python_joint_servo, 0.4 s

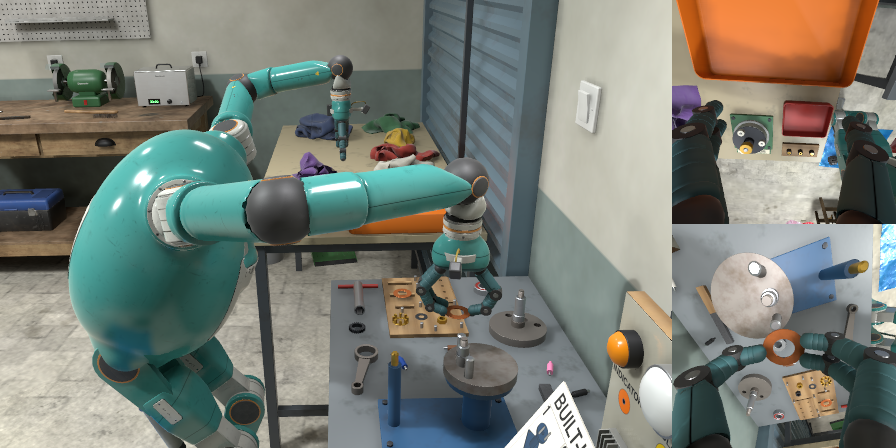R joints 125 84 -95 90 -72 86 45, 540 -352 197, 0 0 -100, -97 26 0, 32, tips 0 -26 130, 12 23 130, -12 23 130. L joints 125 122 -87 109 -72 100 -75, 362 499 252, 1 -1 -100, 0 -100 1, 126, tips 0 75 145, 12 -74 147, -12 -74 147. Torso joints 396. Base. Camera 344 -1220 726, 0 92 -38, 100 -1 -2
right.servo_j([2.176, 1.467, -1.662, 1.574, -1.261, 1.508, 0.793])
right.gripper.move(0.032)
right.move_thumb(0.000, -0.026, 0.130)
right.move_index(0.012, 0.023, 0.130)
right.move_middle(-0.012, 0.023, 0.130)
left.servo_j([2.188, 2.123, -1.520, 1.896, -1.264, 1.746, -1.310])
left.gripper.move(0.126)
left.move_thumb(0.000, 0.075, 0.145)
left.move_index(0.012, -0.074, 0.147)
left.move_middle(-0.012, -0.074, 0.147)
torso.move(0.396)
base.move(0.000, 0.000, 0.000)

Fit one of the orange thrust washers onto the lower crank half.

right.servo_j([2.142, 1.516, -1.650, 1.493, -1.276, 1.523, 0.619])
right.gripper.move(0.018)
right.move_thumb(0.000, -0.023, 0.129)
right.move_index(0.012, 0.022, 0.130)
right.move_middle(-0.012, 0.021, 0.130)
